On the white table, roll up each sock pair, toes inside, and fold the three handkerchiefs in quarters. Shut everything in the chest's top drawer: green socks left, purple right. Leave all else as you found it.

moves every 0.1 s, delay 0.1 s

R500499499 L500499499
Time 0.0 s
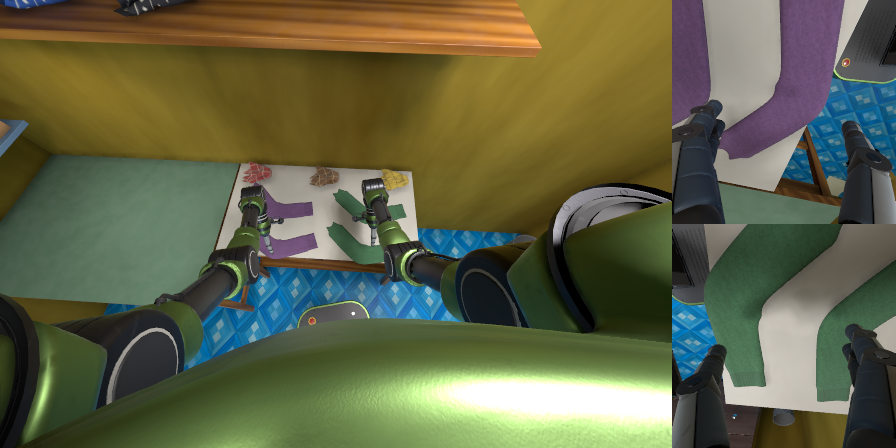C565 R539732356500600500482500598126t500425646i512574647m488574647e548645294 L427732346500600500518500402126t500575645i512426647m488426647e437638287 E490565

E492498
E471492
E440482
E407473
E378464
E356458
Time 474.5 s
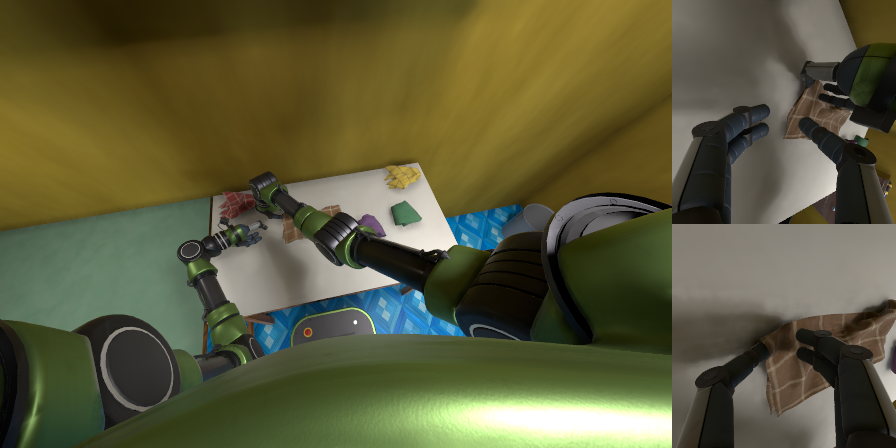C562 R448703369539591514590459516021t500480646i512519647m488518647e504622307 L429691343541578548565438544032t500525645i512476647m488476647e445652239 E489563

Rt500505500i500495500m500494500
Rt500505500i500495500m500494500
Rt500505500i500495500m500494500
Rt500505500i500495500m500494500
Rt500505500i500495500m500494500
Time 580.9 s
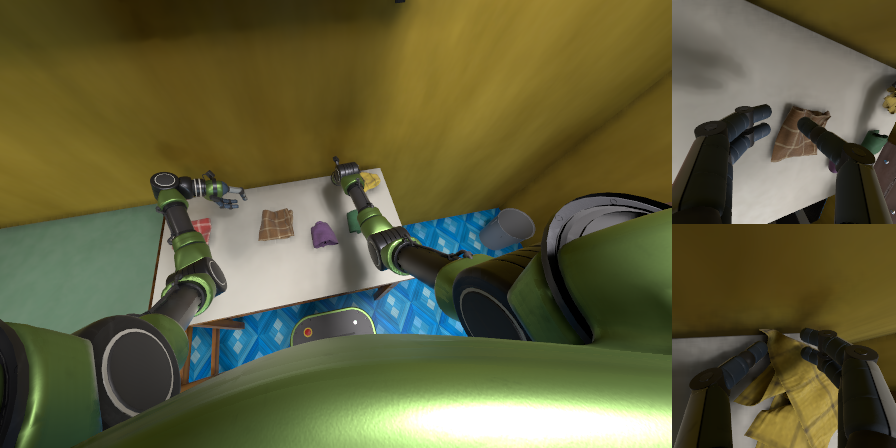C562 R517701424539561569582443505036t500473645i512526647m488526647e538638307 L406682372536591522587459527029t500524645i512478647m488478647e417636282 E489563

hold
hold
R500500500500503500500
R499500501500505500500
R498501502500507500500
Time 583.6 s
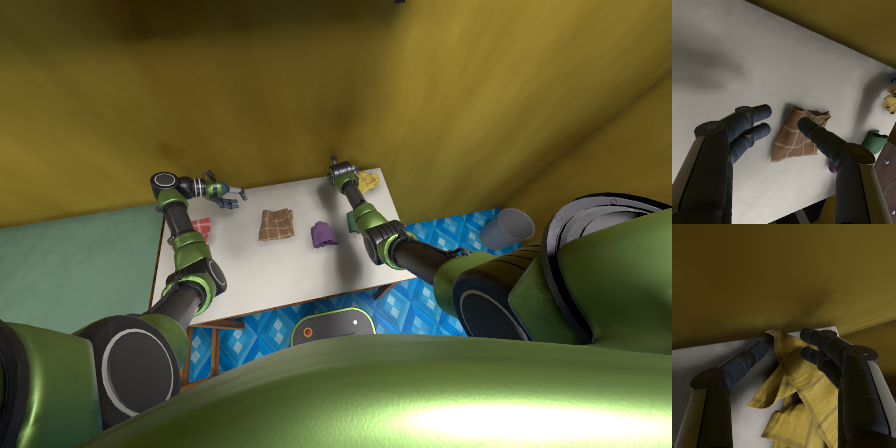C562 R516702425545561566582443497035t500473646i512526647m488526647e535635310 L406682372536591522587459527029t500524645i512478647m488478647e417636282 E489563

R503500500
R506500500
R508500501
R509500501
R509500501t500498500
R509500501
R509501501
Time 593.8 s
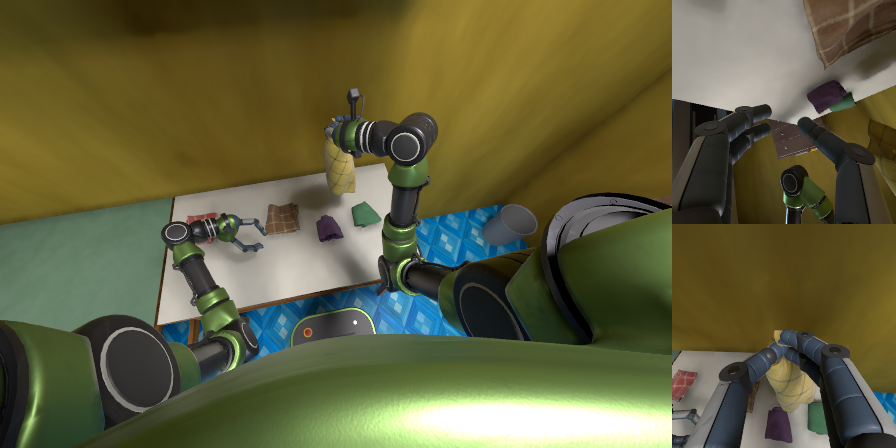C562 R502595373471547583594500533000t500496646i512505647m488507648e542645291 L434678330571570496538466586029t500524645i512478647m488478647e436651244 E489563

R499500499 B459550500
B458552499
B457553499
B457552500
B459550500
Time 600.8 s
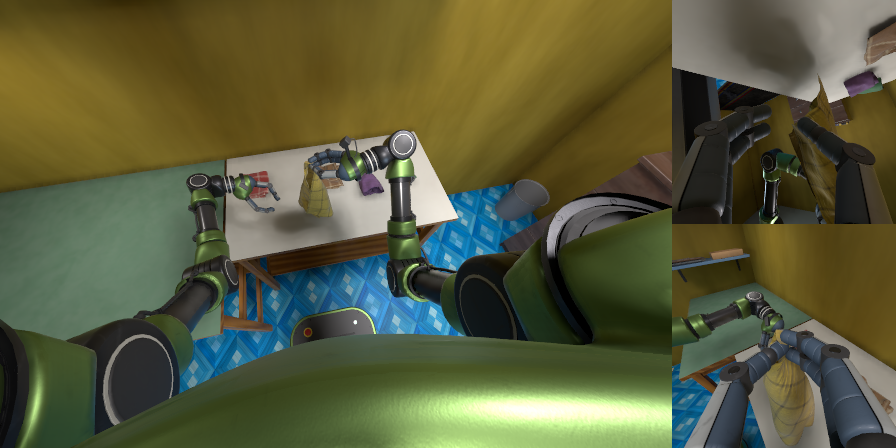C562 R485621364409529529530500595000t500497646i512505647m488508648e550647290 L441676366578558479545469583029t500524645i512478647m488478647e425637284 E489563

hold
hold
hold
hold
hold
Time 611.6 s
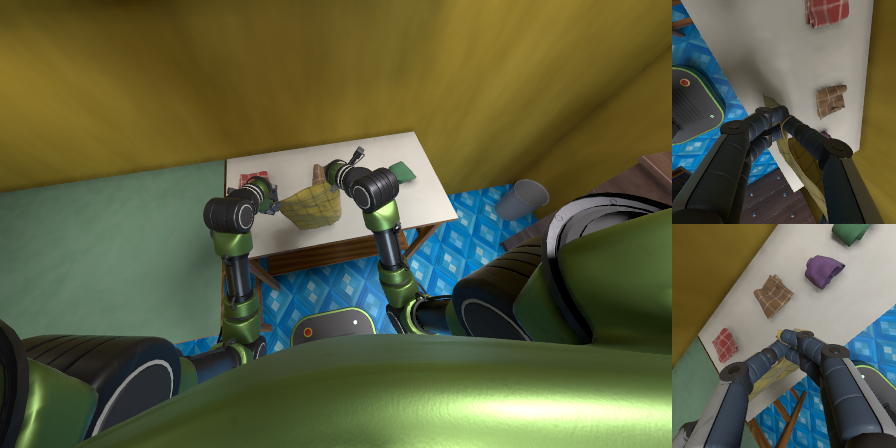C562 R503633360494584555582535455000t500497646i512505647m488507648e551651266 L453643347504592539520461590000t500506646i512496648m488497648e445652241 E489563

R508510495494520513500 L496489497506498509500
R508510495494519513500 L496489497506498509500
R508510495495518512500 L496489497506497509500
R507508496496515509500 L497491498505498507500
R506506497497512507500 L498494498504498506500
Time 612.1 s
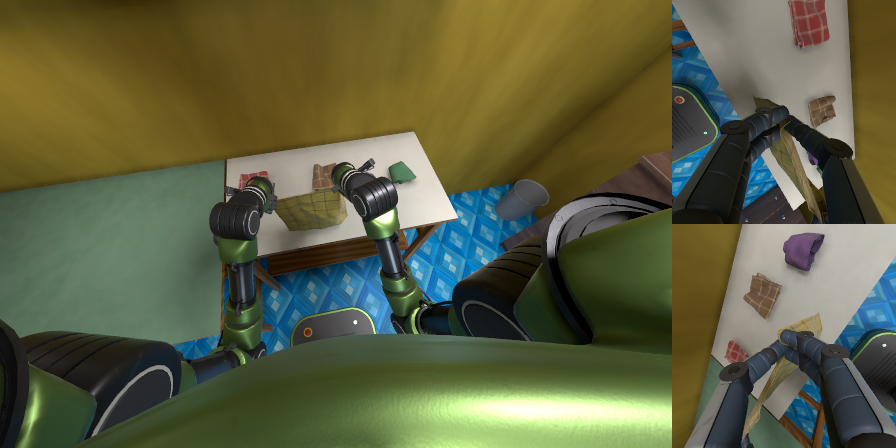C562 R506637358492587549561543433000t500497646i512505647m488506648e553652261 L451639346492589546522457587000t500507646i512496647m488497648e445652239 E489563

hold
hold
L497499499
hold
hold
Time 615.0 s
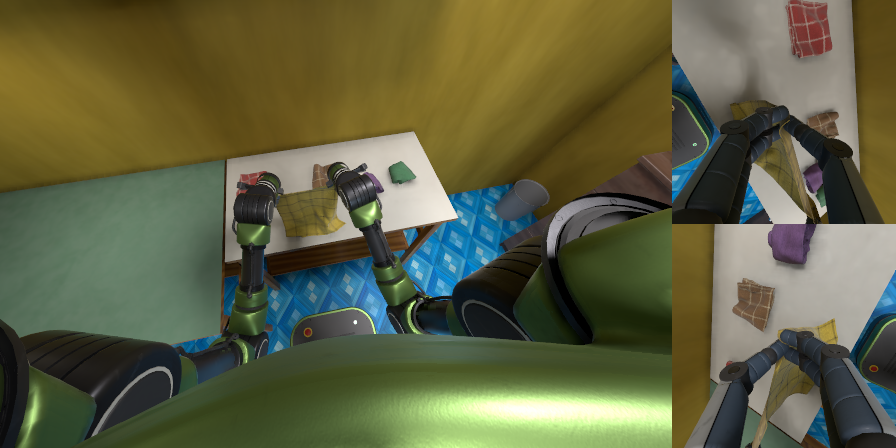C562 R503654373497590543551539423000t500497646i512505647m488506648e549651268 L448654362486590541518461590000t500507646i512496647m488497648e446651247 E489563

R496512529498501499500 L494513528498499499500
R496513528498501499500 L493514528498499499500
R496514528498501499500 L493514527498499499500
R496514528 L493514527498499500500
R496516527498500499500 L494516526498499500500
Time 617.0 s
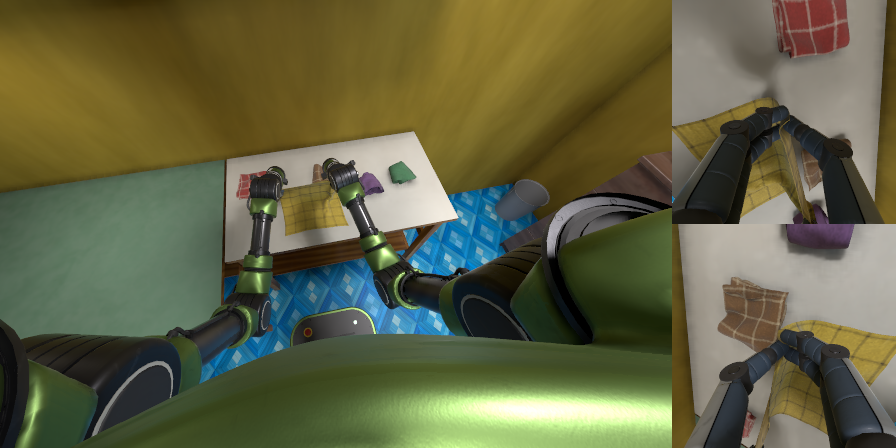C562 R498682397499594535549531419000t500497646i512505647m488506648e542647285 L444681386487594533515469594000t500507646i512496648m488497648e446647266 E489563

R502498496501499500500 L500500496501500500500
R502498492 L502500492
R503498486502498501500 L504500486502501500500
R504498481503497501500 L506499481503501499500
R505499477504497502500 L506500477504501499500
R505501475504498503500 L506502475505501498500
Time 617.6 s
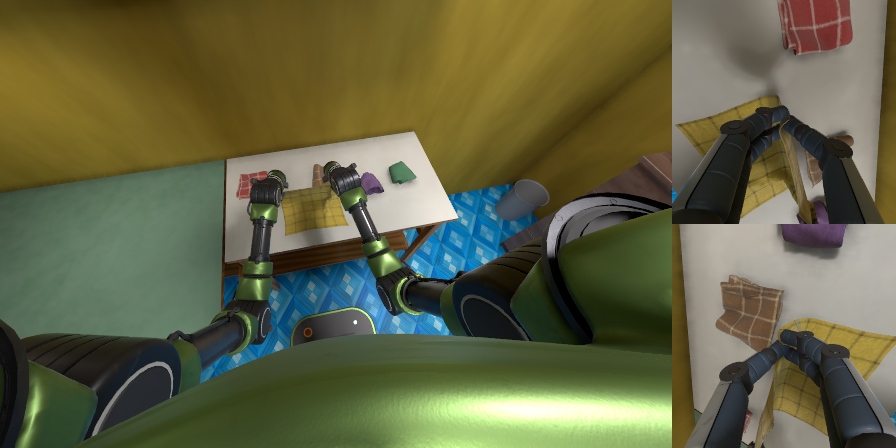C562 R499681391497592538551535421000t500497646i512505647m488507648e545649279 L446682380488592536515465593000t500507646i512496648m488497648e446649259 E489563

R505503474504498504500 L505504474505501498500
R506505474504499504500 L505506475505502498500
R506507474504499503500 L504508475505502498500
R506509475504499503500 L504509476505502498500
R505511475504498503500 L504510476505501498500
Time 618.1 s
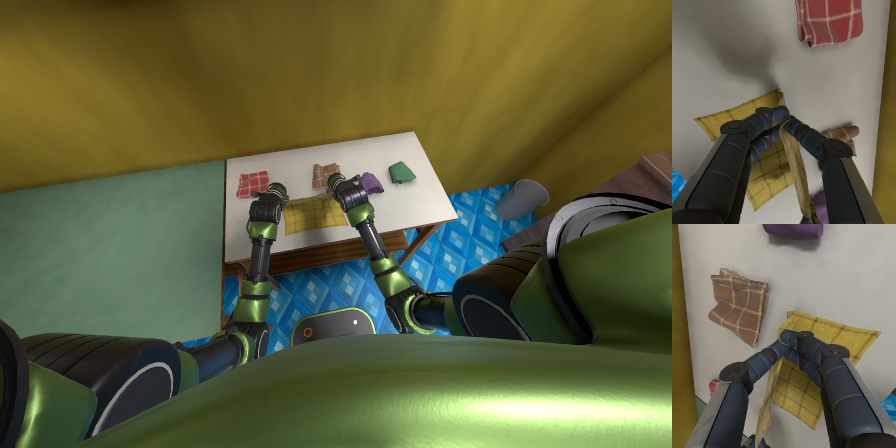C562 R501684382492590543550541424000t500497646i512505647m488507648e550651267 L447684372491590542516459590000t500507646i512496648m488497648e446651247 E489563

R505512476504498504500 L504512477505501498500
R505513477504498504500 L504513477505501498500
R505514478504499504500 L504515478505502498500
R505516479504499504500 L504516479505502498500
R504517479504498504500 L503517481505502498500
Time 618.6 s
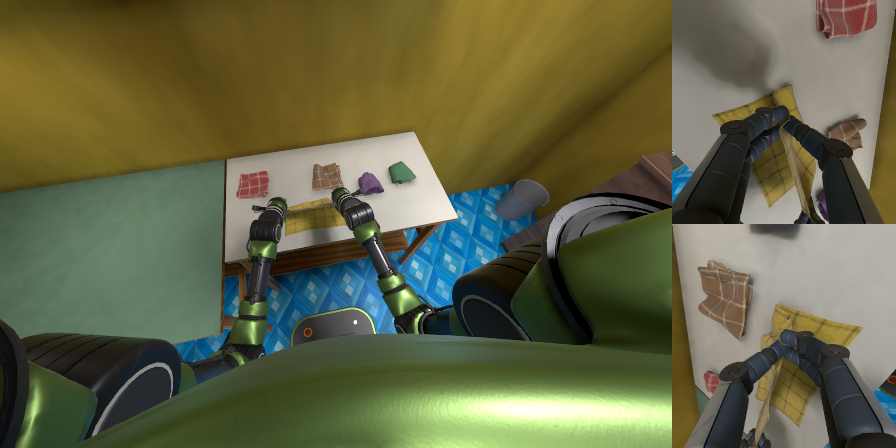C562 R503689374486587547550547427000t500497646i512505647m488507648e555651256 L449689364495587549517453586000t500506646i512496648m488497648e445652235 E489563

R504519480503498503500 L503519482505501498500
R504520482503498503500 L503520483504501499500
R503520484503499502500 L503520484504501499500
R503520486503499502500 L503519486504501499500
R503517488503499502500 L502517489503501499500
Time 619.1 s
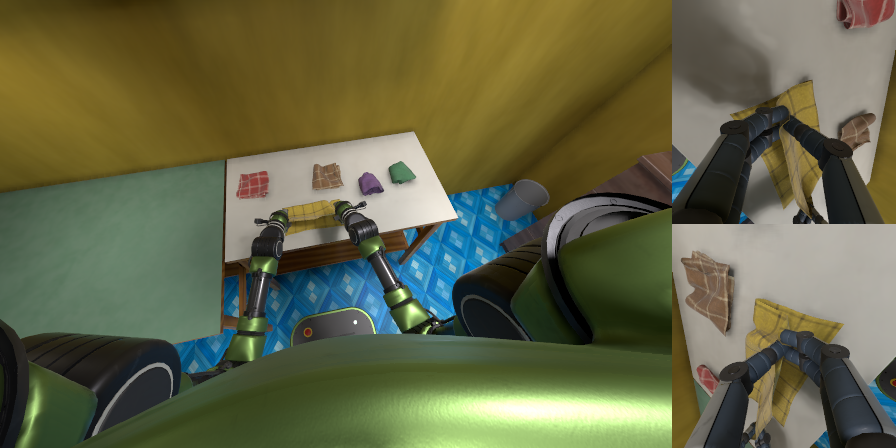C562 R504697367482584551549552431000t500497646i512505647m488507648e559651249 L450697357497584554518447583000t500506646i512496648m488497648e445651227 E489563

R502513492 L501513492
L500507495
R501503497 L500504497501500500500
hold
hold
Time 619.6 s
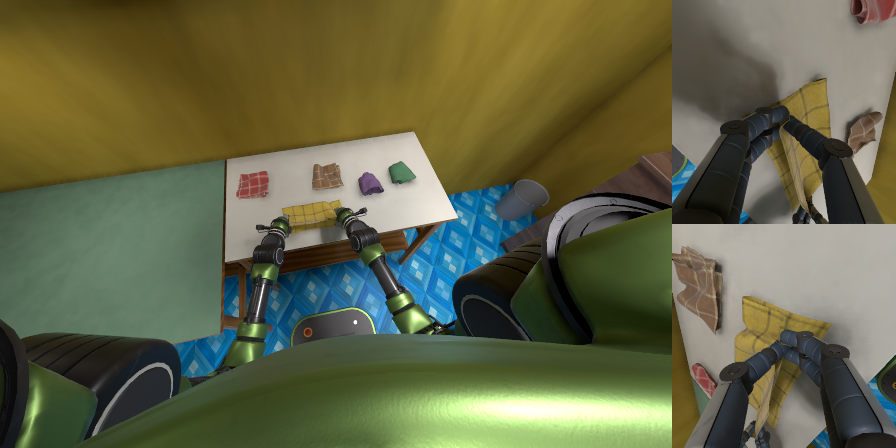C562 R505701365480583552549554432000t500497646i512505647m488507648e560650247 L451701356498583555518446582000t500506646i512496648m488497648e444651225 E489563

R500499499
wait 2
Rt500508495i500494497m500492496 Lt500492495i500506496m500506496
Rt500494498i500506499m500504498 L501499499t500504498i500494499m500493499
Rt500481499i500516499m500515499 Lt500514499i500488499m500486499
Rt500483500i500514499m500516499 Lt500516500i500481500m500480500
Rt500483500i500515500m500514500 Lt500515501i500483500m500483500
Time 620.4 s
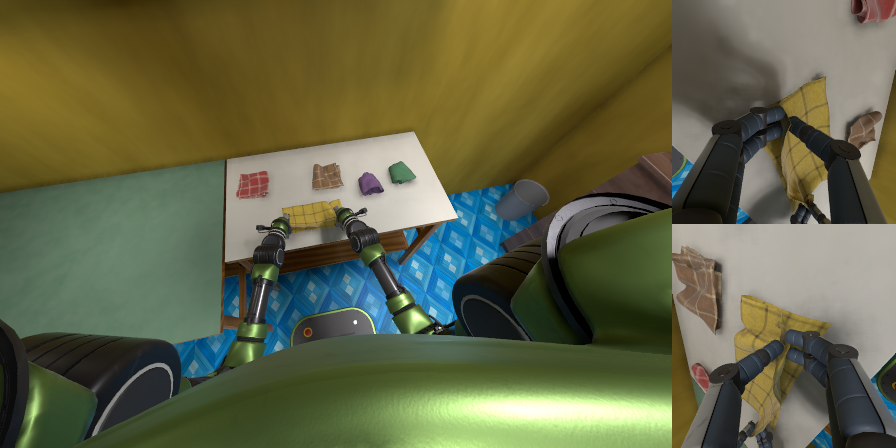C562 R504700365480583552549554432016t500483645i512516646m488517647e560650247 L451701356498583556518446582014t500517645i512486646m488486647e444651225 E489563

Rt500492500 L500499499i500490500m500490500
hold
Ri500502500 Lt500501500m500499500
R501499500
hold
hold
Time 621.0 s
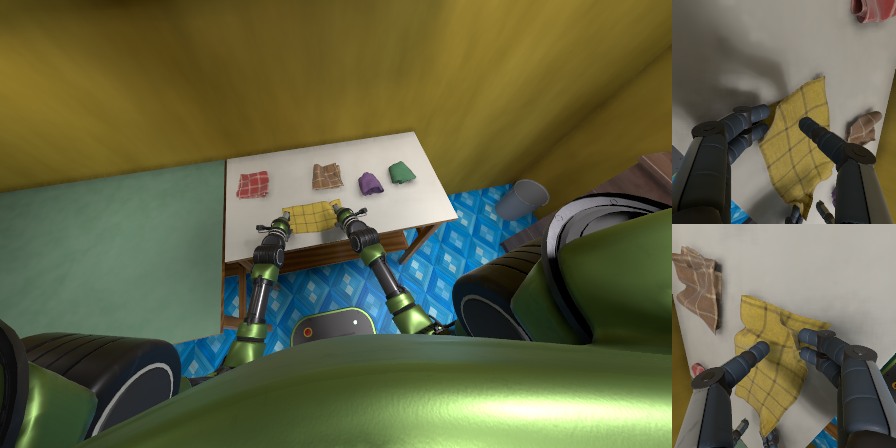C562 R505700365480583552549554432032t500475645i512524646m488524646e560650247 L451701356498583556518446582032t500525646i512476646m488476647e444651225 E489563

R501499500 L501499499
hold
R502499500 L501498499
hold
hold
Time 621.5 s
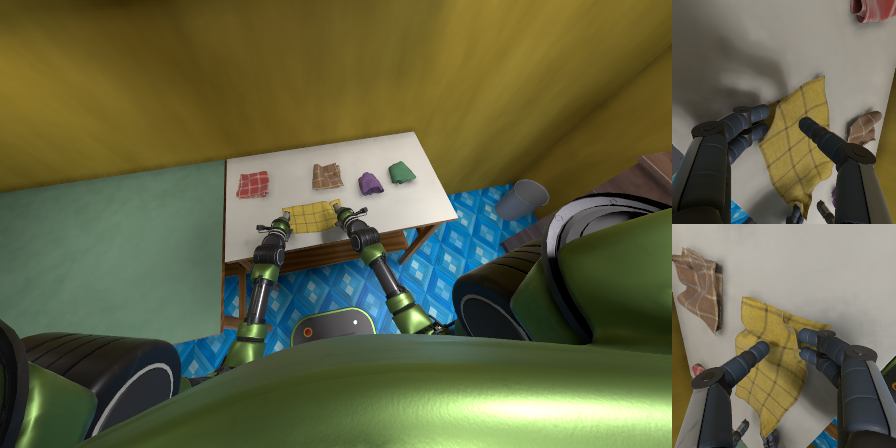C562 R505700366480583552549554432032t500475645i512524646m488524646e560650247 L451701356498583556518446582032t500525646i512476646m488476647e444651225 E489563

hold
R504498496 L499497496
R508495494 L498495492500501500500
R512491491500499499500 L494490488
R513486491499497498500 L491486485499503501500
R511482494496492495500 L488481486499507503500
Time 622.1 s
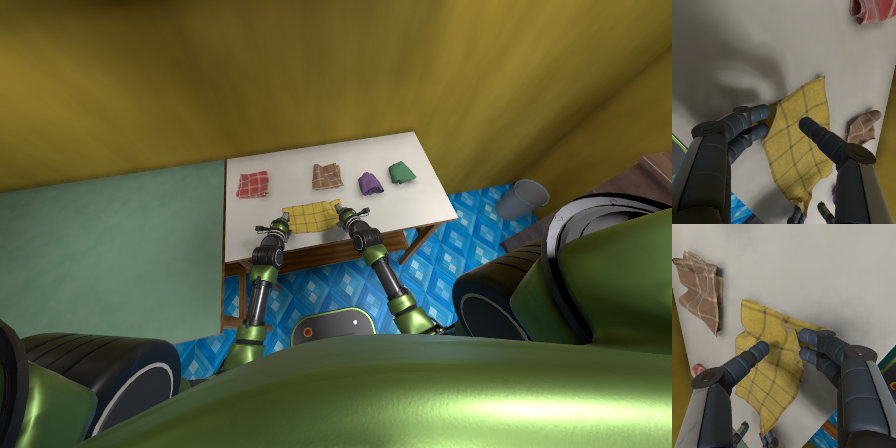C562 R508698364481583552550554432032t500475645i512524646m488524646e560650244 L450698353498583555519446582032t500525646i512476646m488476647e445650222 E489563

R507478498494487493500 L486479489498512505500
R504475501493484491500 L485477492498515505500
R502474502492483490500 L484475494498516506500
R501473502492483490500 L484475495499516505500
R501472502493484491500 L484475495499515505500
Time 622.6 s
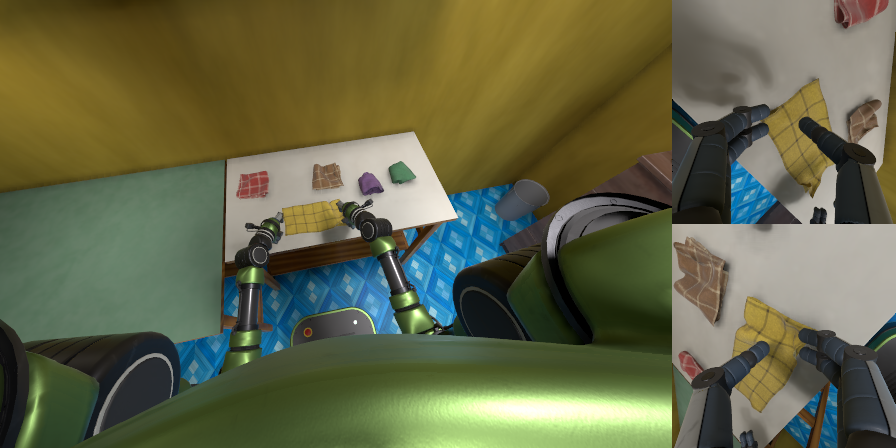C562 R510690363481589541567542439032t500475645i512524646m488524646e557651248 L444691349502585553535450579032t500525646i512476646m488476647e448650220 E489563

R501476502494487493500 L486478496499513504500
R501480502495490494500 L489482497499510504500
R501487501 L493488498
hold
R500497499 L499497498
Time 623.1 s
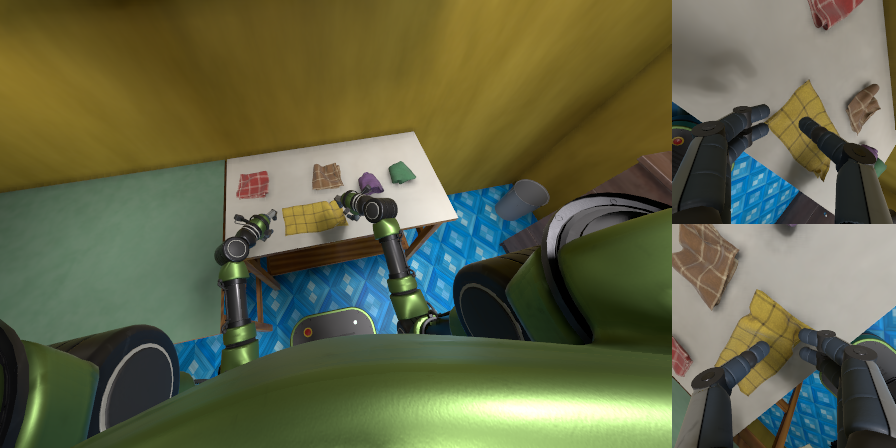C562 R510682364484593532579532447032t500475645i512524646m488524646e555651255 L440683348505586551549453573032t500525646i512476646m488476647e449650223 E489563

hold
hold
hold
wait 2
R500500499 L501501500
hold
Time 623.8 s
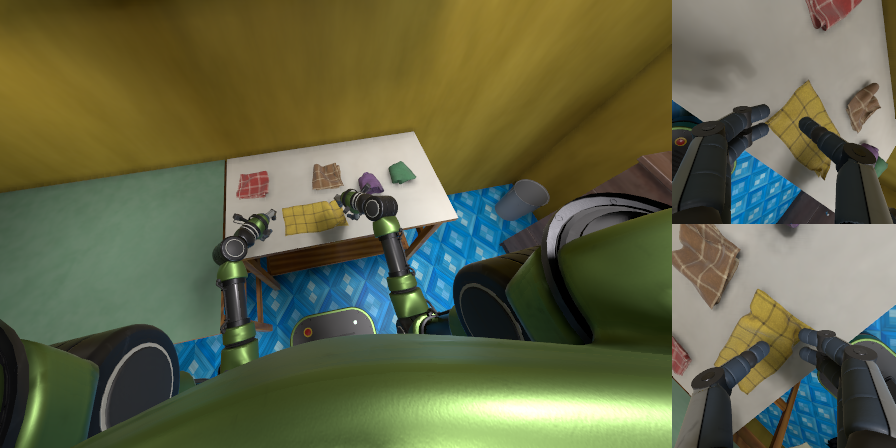C562 R510682364484594532579531447032t500475645i512524646m488524646e555651255 L439683348505586551549453573032t500525646i512476646m488476647e449650223 E489563

hold
hold
hold
B500504500
B501517500
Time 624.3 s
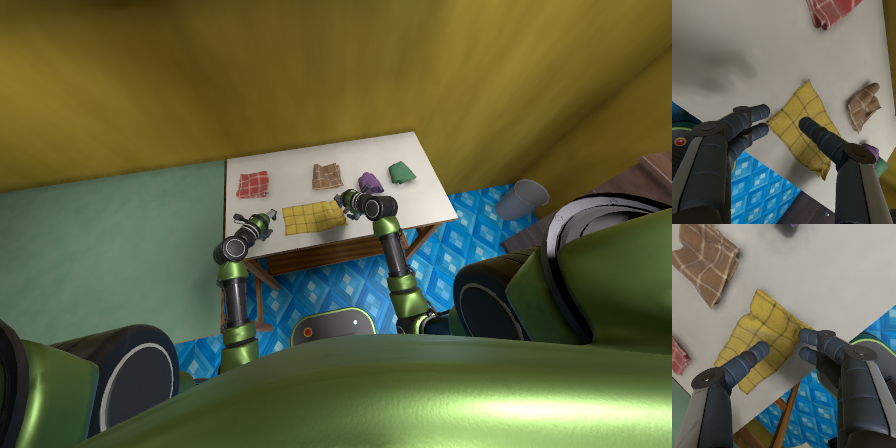C562 R510682364484594532579531447032t500475645i512524646m488524646e554651255 L439683348505586551549453573032t500525646i512476646m488476647e449650223 E489563

B501532500
B502542500
B502541501
B501530501
R503500500 B500513500
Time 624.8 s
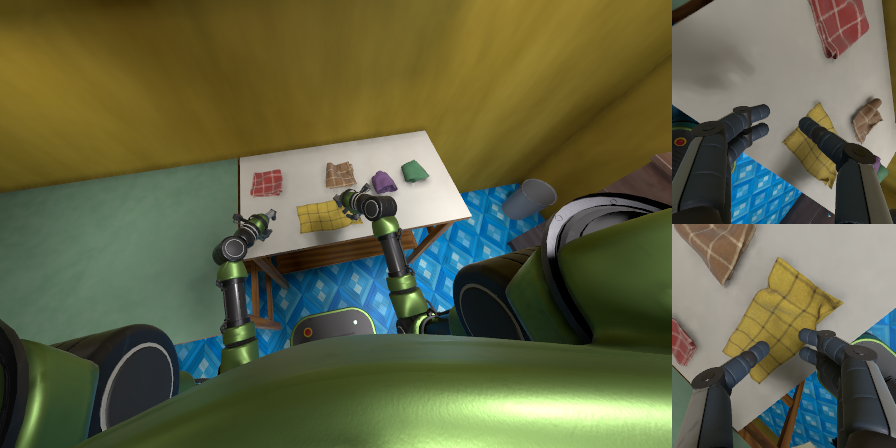C562 R512682364485594532579531447032t500475645i512524646m488524646e560651256 L442684348506586551549452573032t500525646i512476646m488476647e454650224 E489563

hold
hold
hold
hold
R494498499500499499500
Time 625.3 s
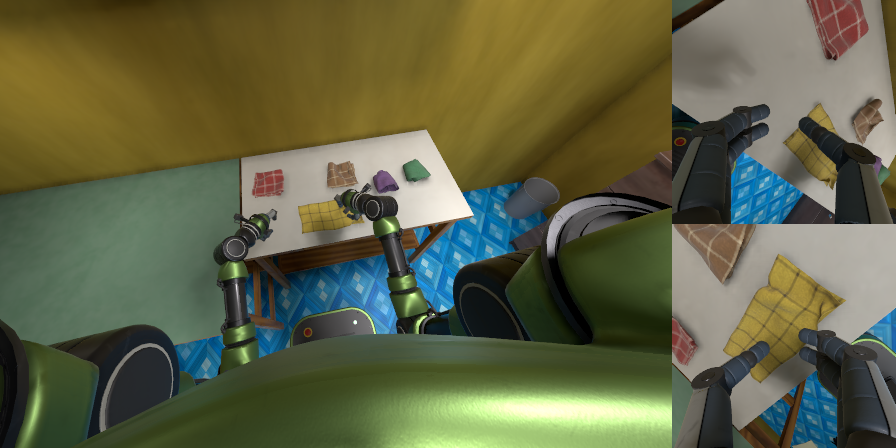C562 R509682364484593532579532447032t500475645i512524646m488524646e553651255 L439683348505586551549453574032t500525646i512476646m488476647e447650223 E489563

hold
R500499499
hold
hold
hold
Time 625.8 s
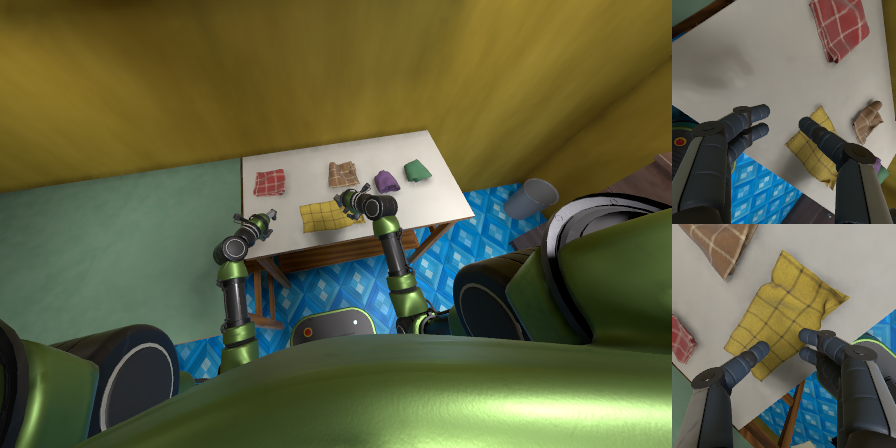C562 R510682364484594531579531448032t500475645i512524646m488524646e554651256 L439683348505586551549453573032t500525646i512476646m488476647e449650223 E489563

hold
R499499499
R495499501500498499500t500502500i500499500m500499500 L500499499501502501500
R489499504499496499500t500505499i500496499m500496499 L500499499502505503500
R480500508498493497500t500501500i500499500m500499500 L500498499504510505500
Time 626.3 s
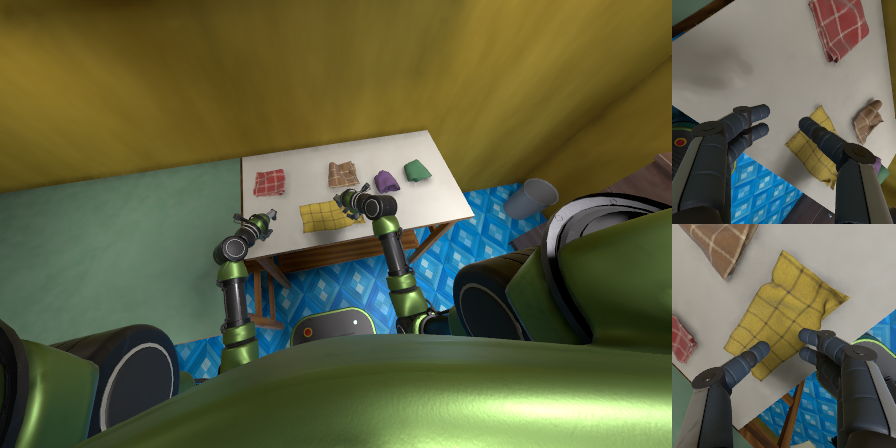C562 R509682365484594531580530449029t500477645i512523646m488523646e554652257 L440683348505585552551453572032t500525646i512476646m488476647e449650223 E489563

R473501511496490496500 L500498499505514507500
R467502513495488496500t500498501 L500498499506517508500
R464502514495487495500 L500498499507519509500
R464503513495486495500 L500498498507519510500
R465504513495486495500 L500498498507520510500
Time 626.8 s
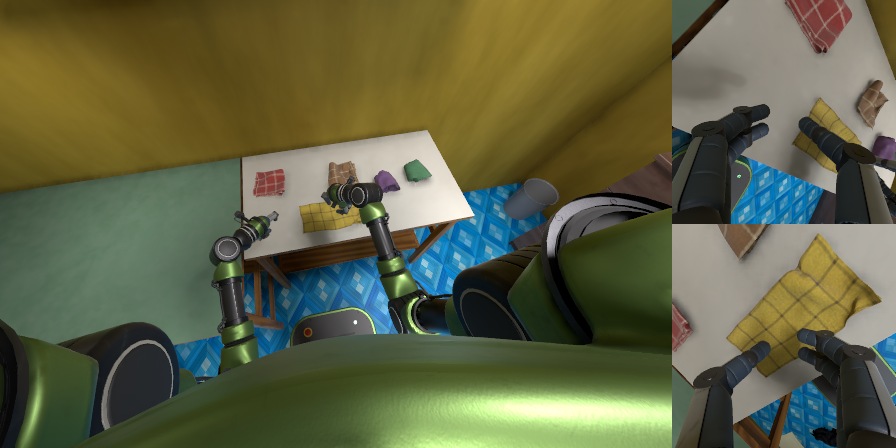C562 R497683370486596523589522461030t500476646i512523646m488523646e550651271 L440683348508582557570455555032t500525646i512476646m488476647e450650224 E489563

R466504512495485495500 L500499498507520510500
R468505512495485495500 L500499499507520510500
R470505511495485495500 L500499499507520509500
R471506511495486495500 L500499499507519509500
R472506510496487496500 L500499499508519508500
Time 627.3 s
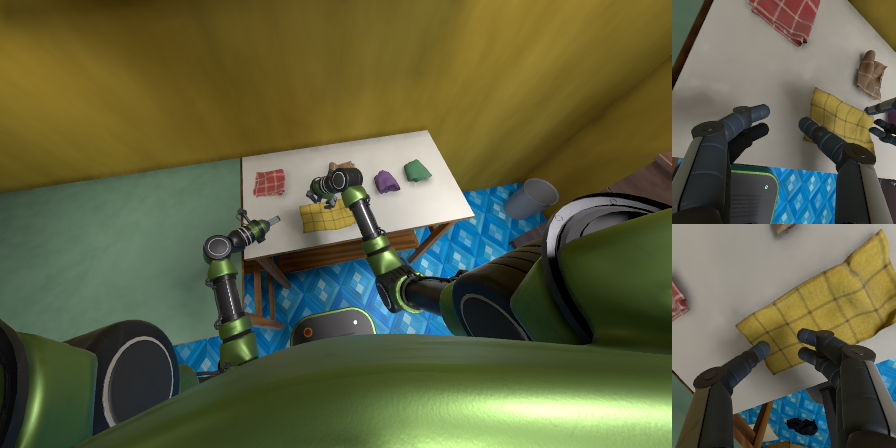C562 R484686374490599513597513479030t500476646i512523646m488523646e542647286 L440682348513577562588462529032t500525646i512476646m488476647e449651228 E489563

R473507509497489496500 L500500499509520507500
R474507508497490496500 L500500499510520505500
R474508508498491495500 L500500500510520503500
R474509508498492495500 L501500500510520503500
R475510507498492495500 L501500501510521502500
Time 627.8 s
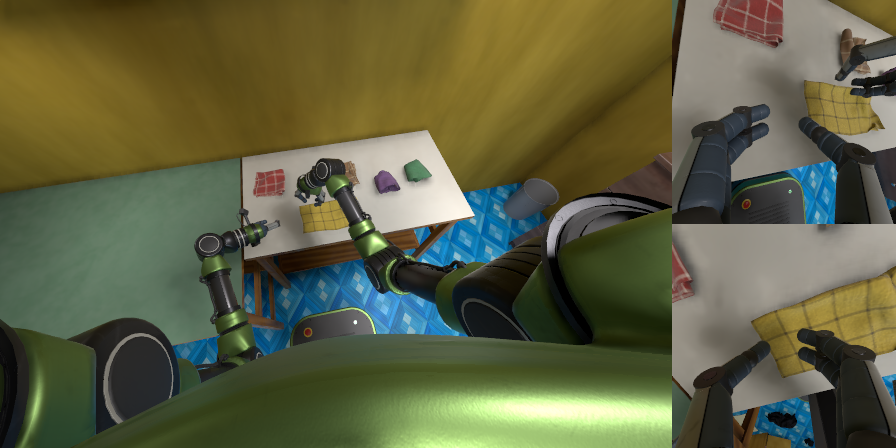C562 R473689378495600508600506492030t500476646i512523646m488523646e534642296 L440683348525570567594467499032t500525646i512476646m488476647e448651234 E489563

R476512506498492495500 L501500501510521502500
R479513506498492496500 L501501502510520502500
R483515505498492496500 L501501501511520502500
R487517504498492496500 L501501501511520502500
R491521502498493496500 L501501500510518502500
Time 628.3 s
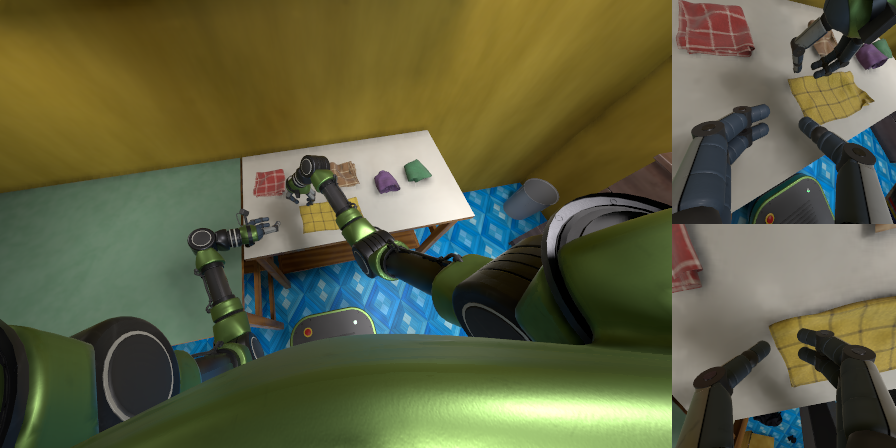C562 R465695380501600505600499503030t500476646i512523646m488523646e527636304 L441683349543561567590472468032t500525646i512476646m488476647e444651242 E489563

R495525500499495497500 L501500500509515502500
R499524499 L501500500506511501500
R501520499 L501500499504507501500
R501512499
R501506499
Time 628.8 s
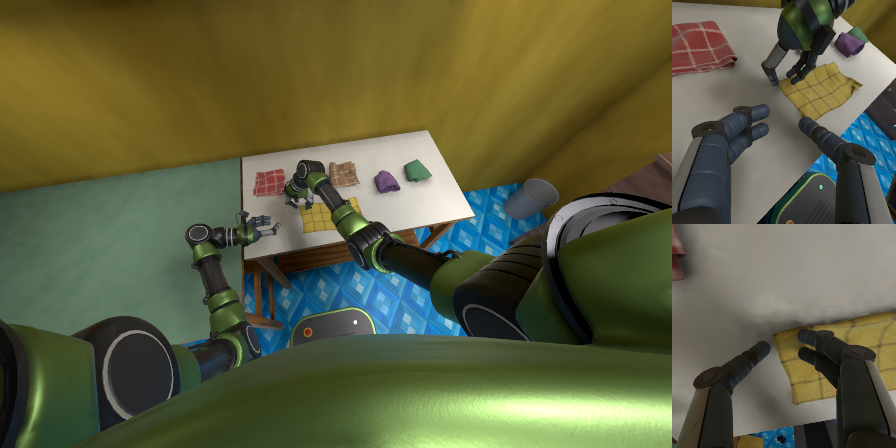C562 R464704380503600504600496508030t500476646i512523646m488523646e524633307 L441683349552556565585477452032t500525646i512476646m488476647e441651246 E489563

R501502499
hold
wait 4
R502499499
hold
hold
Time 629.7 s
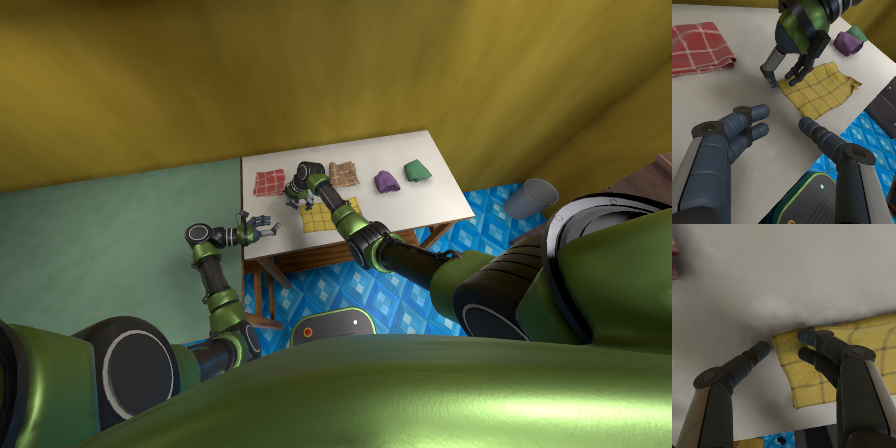C562 R464705380503600504600496508030t500476646i512523646m488523646e525634307 L441683349552556565585477452032t500525646i512476646m488476647e441651246 E489563

hold
R501500500
R501501500
hold
hold
hold
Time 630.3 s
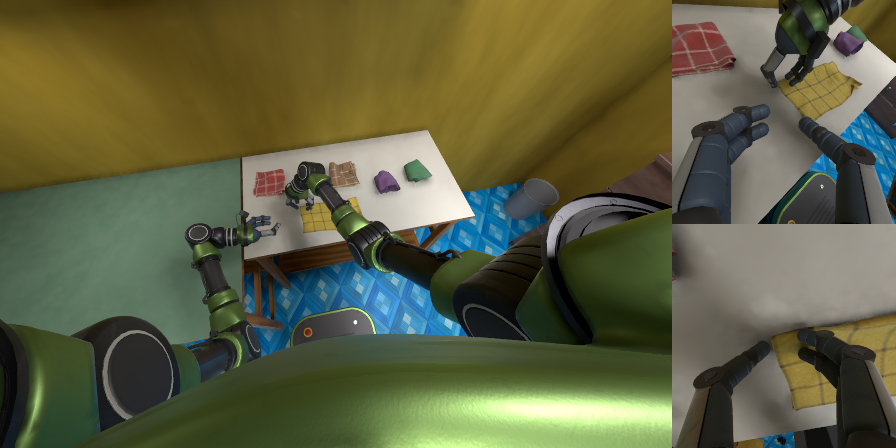C562 R464705381503600504600496508030t500476646i512523646m488523646e524633307 L441683349552556565585477452032t500525646i512476646m488476647e441651246 E489563

Rt500505500i500497500m500496500
R502500499i500496500
Rt500505500m500496500
R503500498t500505500i500496500m500496500
R504500499t500505500i500496500m500496500
R504501499t500505500i500496500m500496500
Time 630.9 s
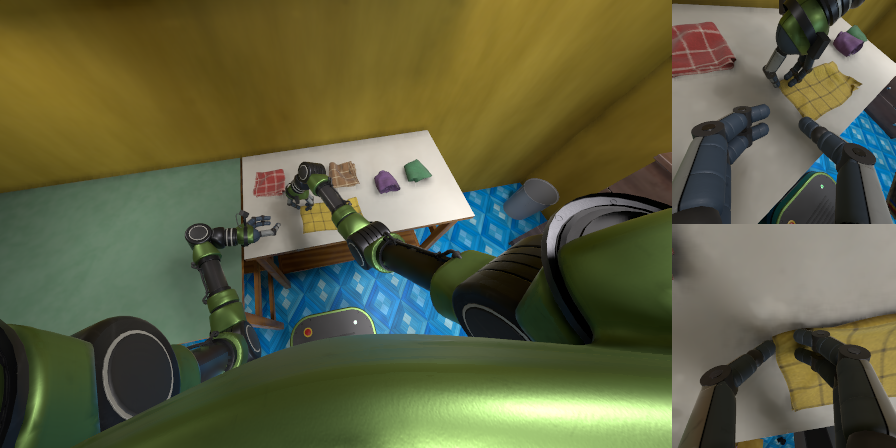C562 R464705380503600504600496508017t500484646i512518646m488517646e525634307 L441683349552556565585477452032t500525646i512476646m488476647e441651246 E489563

R504502499t500506499i500496500m500496500
R504502499i500496500m500496500
R505502499t500505500i500496500m500495500
R505501499500499500500t500505500i500496500
R504501499i500496500m500496500
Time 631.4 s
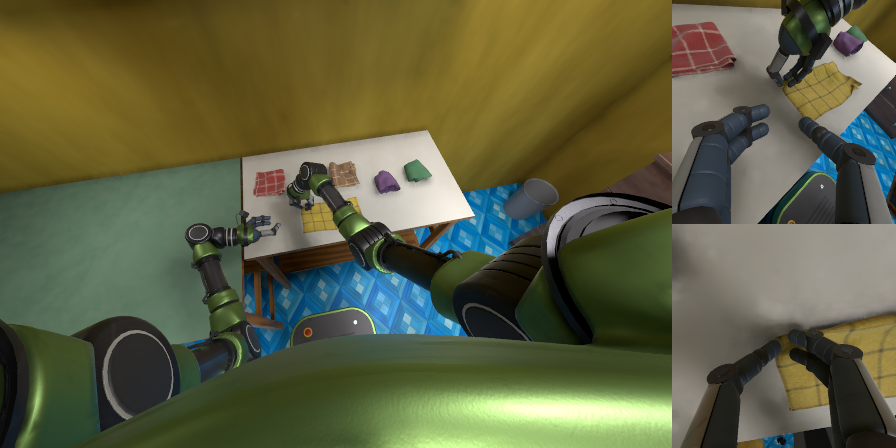C562 R466705381503600504600497508005t500489646i512511646m488512647e526634307 L441683349552556565585477452032t500525646i512476646m488476647e441651247 E489563

R504502499t500506500i500496500m500495500
R504502499500500500500i500496500m500495500
Rt500507499i500496500m500495500
R503503499t500507499i500496500m500494500
R502503499t500507499i500496500m500494500
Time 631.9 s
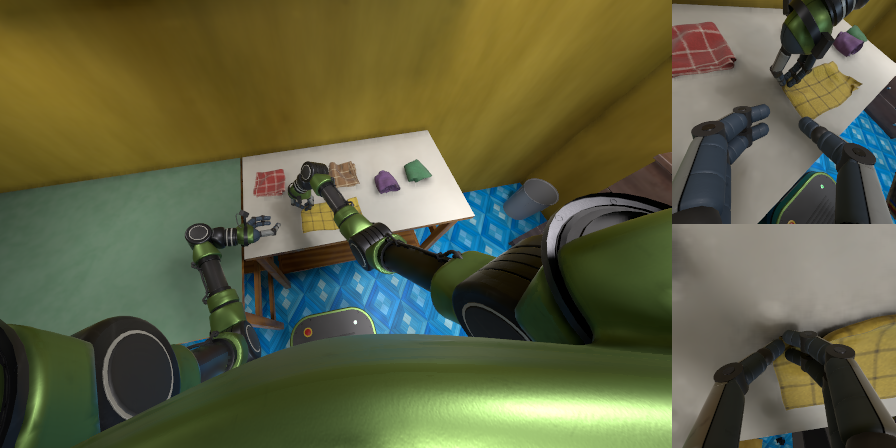C562 R466705381502600504600497508000t500493647i512506646m488507647e526634307 L441683349552556565585477452032t500525646i512476646m488476647e441651247 E489563

Rt500502499i500496500m500498499
Ri500495500 L501499500
Rt500506497i500499499m500495498
Rt500510496i500497498m500492497
Rt500514494i500494496m500489496
R501497499t500515494m500488496
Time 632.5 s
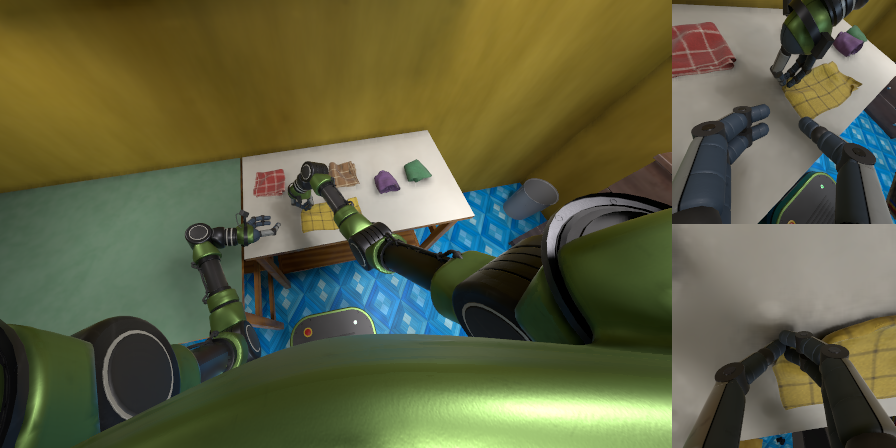C562 R466705381503600504600497508000t500494646i512503646m488507647e526634307 L441683349552556565585477452032t500525646i512476646m488476647e441651247 E489563

R501494499501499499500
R501490498502498498500m500488495
R501487498503498498500
R501484498503498498500
R501483498502498498500
